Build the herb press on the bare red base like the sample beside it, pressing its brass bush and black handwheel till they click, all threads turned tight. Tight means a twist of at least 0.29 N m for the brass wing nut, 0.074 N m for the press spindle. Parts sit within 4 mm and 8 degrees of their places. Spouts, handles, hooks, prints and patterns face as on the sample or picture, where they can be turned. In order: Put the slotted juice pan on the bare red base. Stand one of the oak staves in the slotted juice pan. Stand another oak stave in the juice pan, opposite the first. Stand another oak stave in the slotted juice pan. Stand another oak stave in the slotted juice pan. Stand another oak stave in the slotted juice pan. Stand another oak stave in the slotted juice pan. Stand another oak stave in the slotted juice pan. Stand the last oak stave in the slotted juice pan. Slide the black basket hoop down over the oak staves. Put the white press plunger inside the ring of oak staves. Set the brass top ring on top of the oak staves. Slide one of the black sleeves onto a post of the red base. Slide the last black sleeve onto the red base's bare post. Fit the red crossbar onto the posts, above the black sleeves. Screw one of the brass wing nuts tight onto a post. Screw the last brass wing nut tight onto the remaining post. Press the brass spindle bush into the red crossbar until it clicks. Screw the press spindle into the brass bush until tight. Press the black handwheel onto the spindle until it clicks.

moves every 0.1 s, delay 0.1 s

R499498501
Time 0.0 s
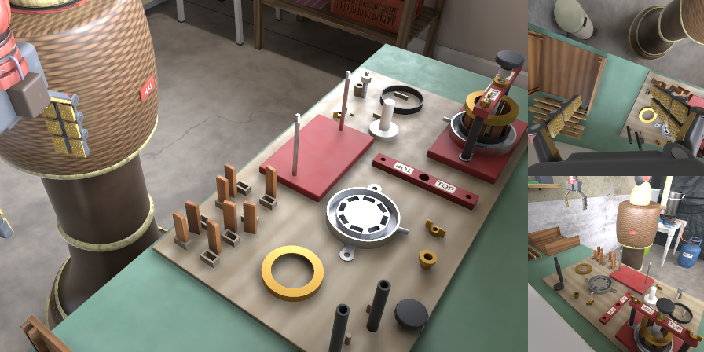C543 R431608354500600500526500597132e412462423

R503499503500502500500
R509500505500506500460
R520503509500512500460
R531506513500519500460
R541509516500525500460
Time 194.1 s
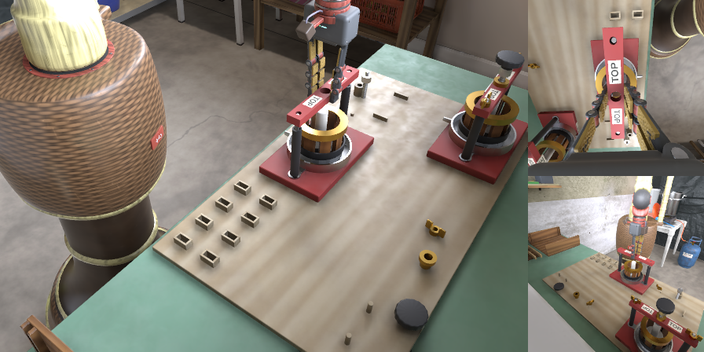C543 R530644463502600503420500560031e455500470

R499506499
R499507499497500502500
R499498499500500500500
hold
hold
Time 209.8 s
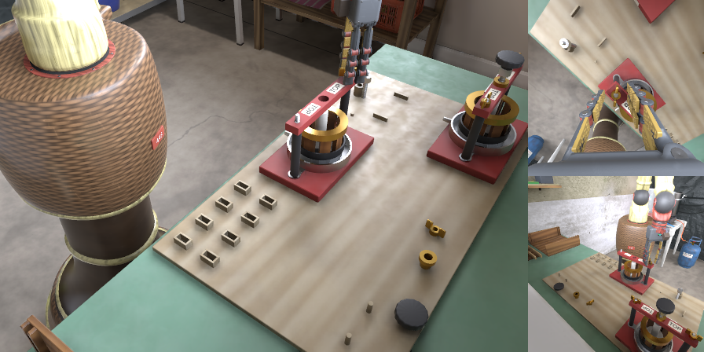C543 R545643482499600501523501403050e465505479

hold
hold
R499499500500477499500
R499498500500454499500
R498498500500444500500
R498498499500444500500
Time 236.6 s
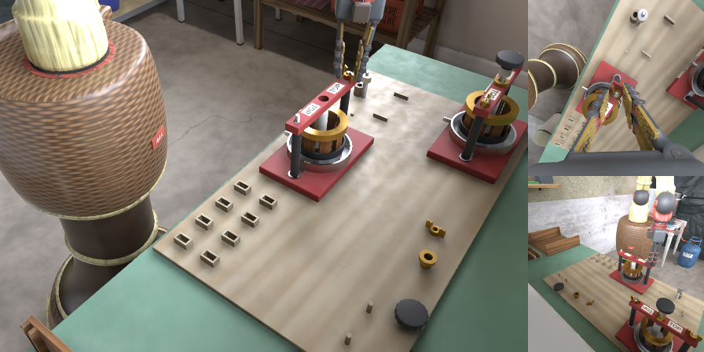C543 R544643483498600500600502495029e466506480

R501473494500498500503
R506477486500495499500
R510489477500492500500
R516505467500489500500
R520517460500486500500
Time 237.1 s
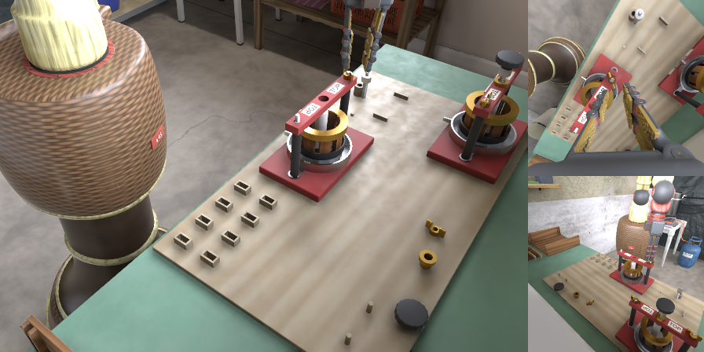C543 R548634476499600499600501504032e463502477

R520524457500485500500
R520524456500484499500
R520524457500484499500
R520524457500485499500
R521524456500485499500
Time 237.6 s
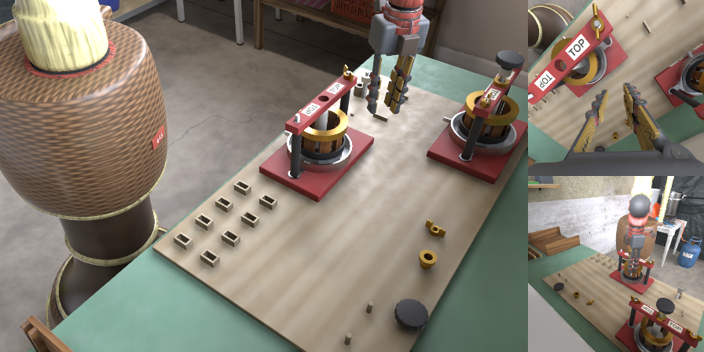C543 R559647453498600500595502531032e475514467

R521524456500484498500
R521524456500484498500
R521525457500484498500
R522524456500485499500
R521524457499485499500
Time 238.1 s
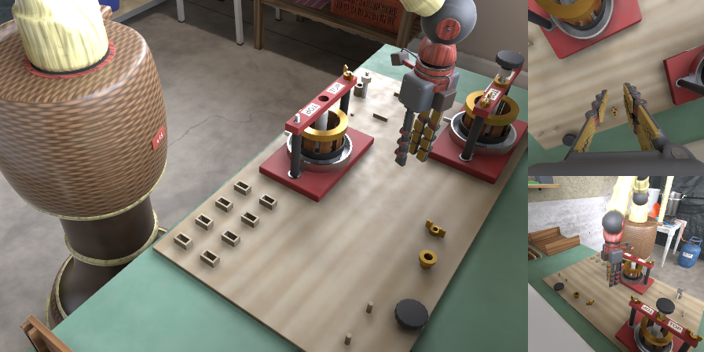C543 R571661430500600501583500556032e486530454

R521524458499485499500
R519524460500485498500
R516521466500488498500
R511517475500491499500
R506510486499495499500
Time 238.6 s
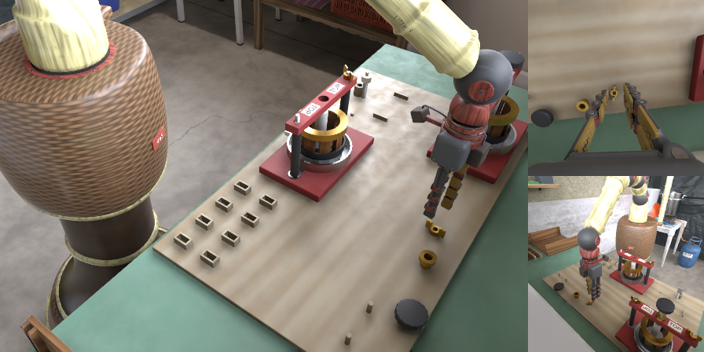C543 R582674410500600501566499575032e494551442

R502505495499498499500
R500501500
hold
hold
hold
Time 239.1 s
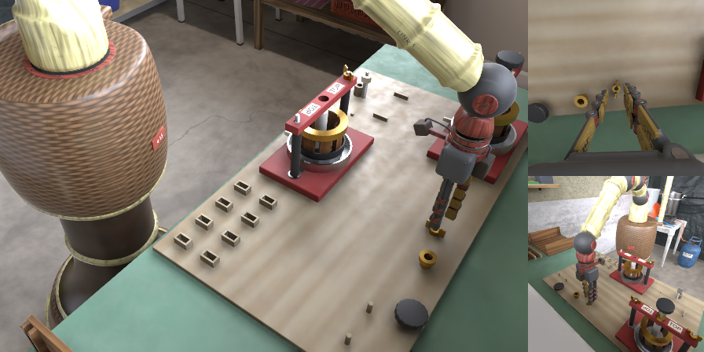C543 R583676407500600501564499577032e495557440

hold
hold
R498498501
hold
R499498501
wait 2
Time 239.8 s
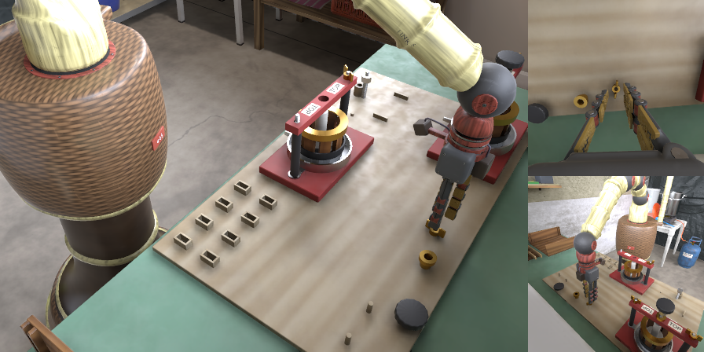C543 R583676408500600501564499577032e495556440

R498501500500499500500
R498505500
R498510501500499500500
R499512501
R499513500
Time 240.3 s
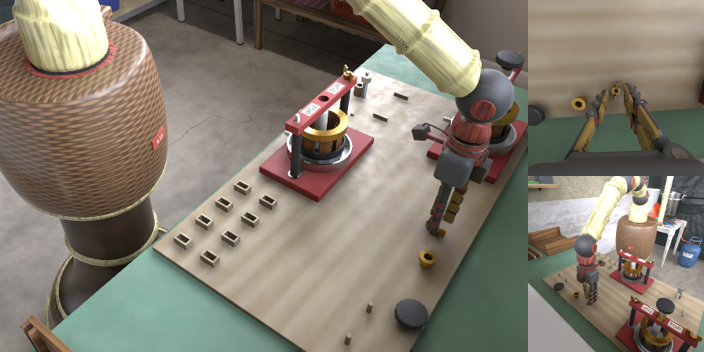C543 R583680408500600501563499578032e496558440

R499512500500500499478
R499509500
R499503500
hold
hold
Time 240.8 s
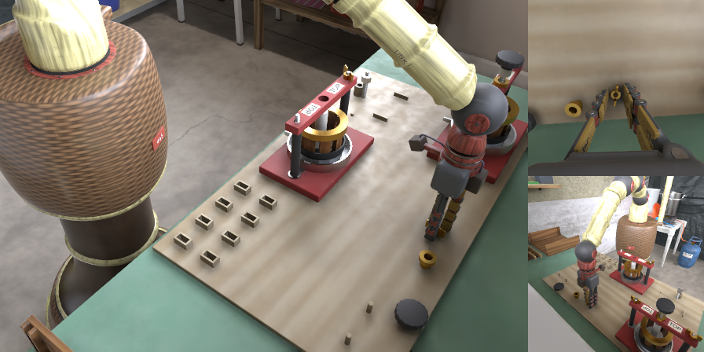C543 R583685408501600501563499578029e497562440

hold
hold
hold
hold
hold
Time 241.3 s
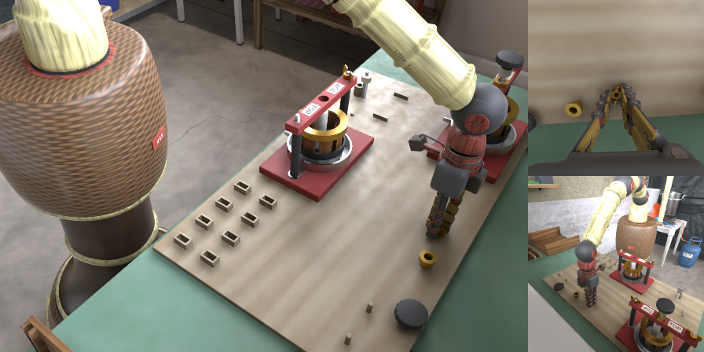C543 R583685408501600501563499578017e497562440

hold
R498494500500499500500
R496490501500497500500
R491482504500492500500
R485477508500485500500
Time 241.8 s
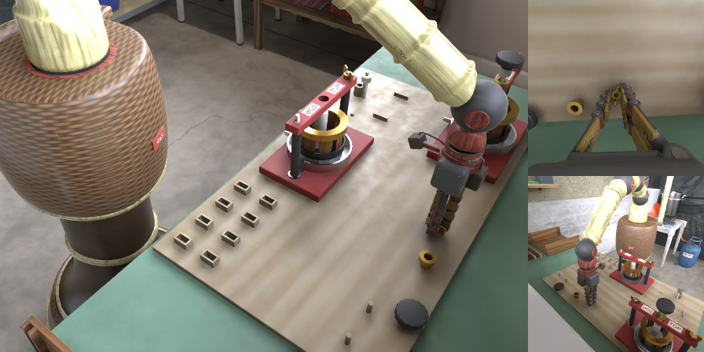C543 R582683408501600501560499580017e496561440

R478473512500477500500
R471473515500470501500
R468473516500466501500
R467474517500464501500
R467475517501464501500
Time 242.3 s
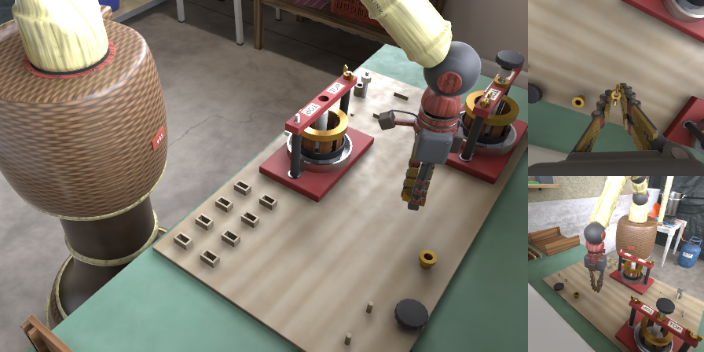C543 R569670415501600500515500599017e489541444

R467475517501464501500
R466475516501464501500
R466475516500464501500
R466475517500463501500
R467474517500463501500
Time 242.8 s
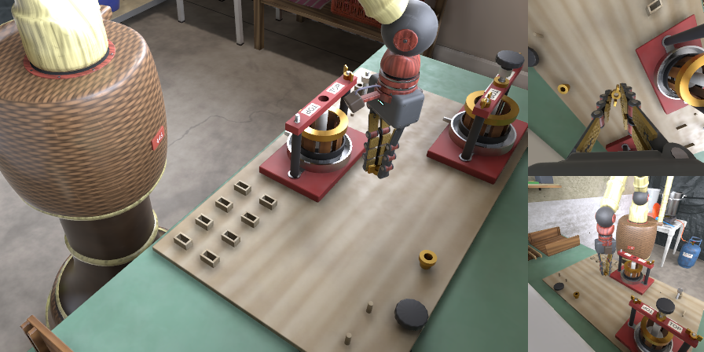C543 R552658424500600500452500588017e477522449

R466475517501464501500
R467475517501464501500
R467475517500464501500
R467475517500464501500
R467475517501464501500
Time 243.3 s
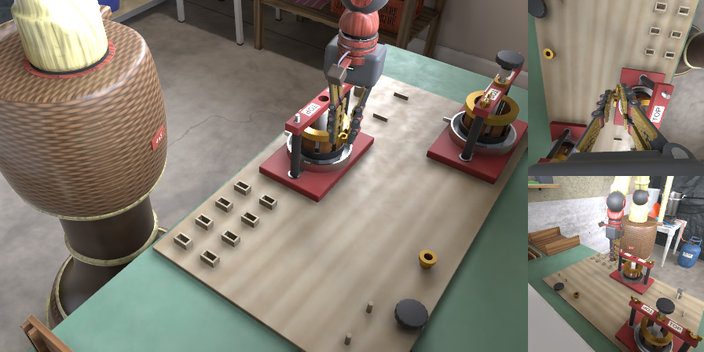C543 R535646433500600500408500539017e462506456

R467477516501464501500
R467482516500465501500
R469488515500467501500
R476495512501474501500
R484499507501482500500
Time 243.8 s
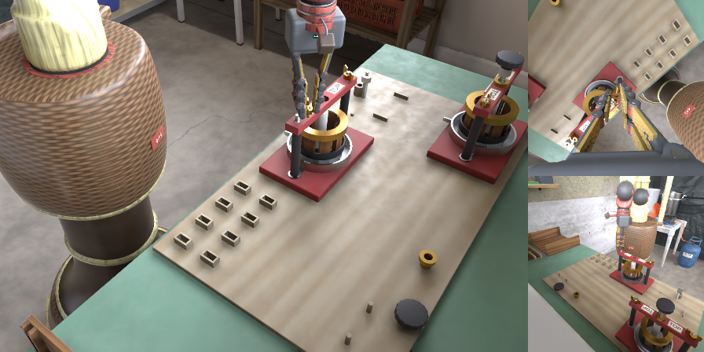C543 R518637442500600499403500478017e447495463

R491502503501490500500
R495502501500496500500
R498501500500499501500
hold
hold
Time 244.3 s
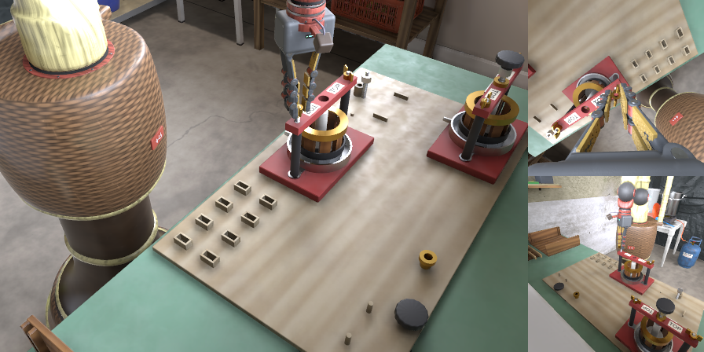C543 R515638443499600500406499465017e445494464

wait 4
R499498498
hold
hold
hold
R498499500
hold
